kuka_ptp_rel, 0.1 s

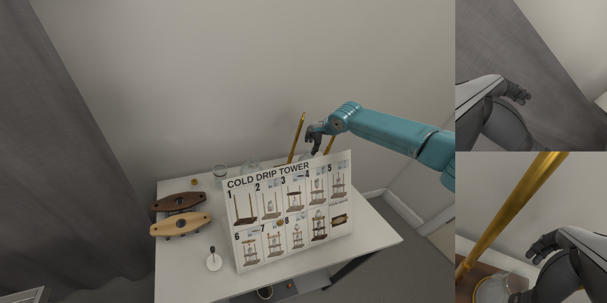R joints 76 58 -79 69 58 -49 42, 612 -485 175, 0 0 -100, 93 -36 0, 59, tips 15 10 124, 24 84 125, 6 84 125. L joints 138 45 -68 78 87 -115 32, 448 310 684, 0 0 -100, -100 0 0, 96, tips 15 12 123, 21 -106 124, 4 -106 125. Torso joints 310. Base. Head -15 42. Camera 148 -21 652, 72 -19 -67, -26 -97 0

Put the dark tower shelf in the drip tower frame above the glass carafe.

R: PTP_REL {A1 2.28, A2 0.71, A3 0.99, A4 1.80, A5 0.58, A6 -3.43, A7 -0.54}
R: GRIP(59.5)
L: PTP_REL {A1 0.01, A2 0.05, A3 0.02, A4 0.04, A5 0.02, A6 -0.02, A7 0.00}
